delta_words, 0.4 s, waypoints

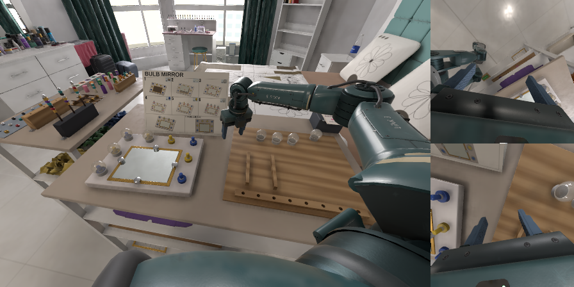R 73 426 534, -6 99 14, 94 1 35, 67. L -413 241 28, 0 100 1, -50 -1 86, 110. Base. Head -26 42. Camera 1327, 0 67 74, 100 0 0

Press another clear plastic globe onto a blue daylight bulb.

R right 142 down 13 away 65 tipnear 7 ccw 7 tipright 3 L right 0 tipaway 0 B500500500
